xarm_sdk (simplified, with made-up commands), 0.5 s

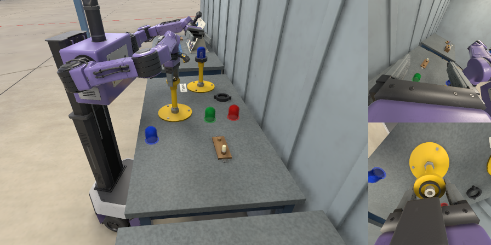R 353 127 960, 0 0 -100, 15 99 0, 72. L 479 261 1148, 50 -84 -20, -81 -54 22, 94. Base. Camera 644 -917 1418, -18 81 -56, 98 21 -3
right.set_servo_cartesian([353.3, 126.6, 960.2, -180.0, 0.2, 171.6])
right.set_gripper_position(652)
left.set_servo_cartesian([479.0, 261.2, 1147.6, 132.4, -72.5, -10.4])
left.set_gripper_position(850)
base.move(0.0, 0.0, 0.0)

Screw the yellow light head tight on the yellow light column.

right.set_servo_cartesian([352.9, 127.8, 960.1, -179.9, 0.0, 103.3])
right.set_gripper_position(562)
left.set_servo_cartesian([478.7, 261.5, 1147.8, 132.4, -72.6, -10.4])
